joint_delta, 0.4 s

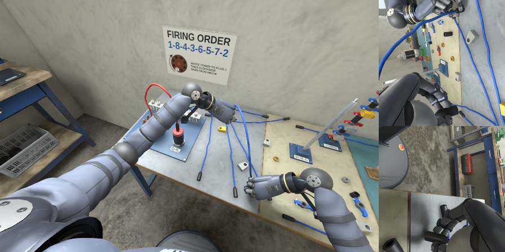R joints 1 35 -12 114 74 -85 -110, 394 -177 31, 44 23 -87, -58 81 -7, 10, tips 15 33 124, 23 58 125, 7 57 125, -10 40 61, -21 39 55. L joints 46 14 -37 89 64 -69 -98, 616 -28 194, 72 -30 -63, 49 86 15, 9, tips 15 -34 124, 24 -57 125, 6 -59 126, -10 -43 56, -22 -42 51. Torso joints 707. Base. Camera 127 19 637, 65 16 -74, 24 -97 0

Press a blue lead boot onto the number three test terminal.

R543506517551529451571490t502516495i498491497m499492497r500501497l500501498 L507521515539525468519491t501482494i498508497m500509496r500500500l501501500
